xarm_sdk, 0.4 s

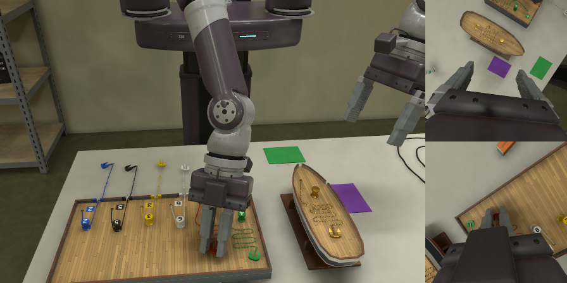R 632 -31 33, 43 -15 -89, -34 -94 -1, 18. L 501 257 181, 19 -33 -93, -92 -38 -5, 94. Camera 1048 -43 493, -85 2 -52, 3 100 0
right.set_servo_cartesian([632.4, -30.9, 33.2, -179.3, -27.2, -20.0])
right.set_gripper_position(159)
left.set_servo_cartesian([500.7, 256.6, 181.5, -176.8, -22.0, -69.0])
left.set_gripper_position(850)

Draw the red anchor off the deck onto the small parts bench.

right.set_servo_cartesian([628.0, -25.6, 47.2, -179.1, -27.1, -20.1])
right.set_gripper_position(106)
left.set_servo_cartesian([500.9, 256.6, 181.3, -176.8, -21.9, -69.0])
